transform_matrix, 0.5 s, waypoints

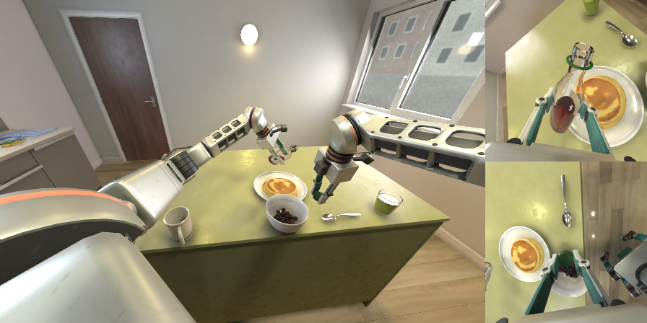R 621 104 163, 19 12 -97, -61 -76 -21, 31. L 794 319 170, 52 -35 -78, -85 -14 -51, 51. Camera 113 55 545, 69 52 -50, 60 -80 0
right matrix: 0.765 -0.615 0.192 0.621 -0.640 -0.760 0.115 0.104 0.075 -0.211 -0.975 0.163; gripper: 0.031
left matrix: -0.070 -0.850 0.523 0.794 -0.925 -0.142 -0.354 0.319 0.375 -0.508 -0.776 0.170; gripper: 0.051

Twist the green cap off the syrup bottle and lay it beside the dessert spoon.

right matrix: 0.589 -0.794 0.147 0.654 -0.808 -0.582 0.092 0.099 0.012 -0.173 -0.985 0.062; gripper: 0.000
left matrix: 0.074 -0.782 0.619 0.884 -0.966 -0.211 -0.152 0.383 0.249 -0.587 -0.771 0.126; gripper: 0.042
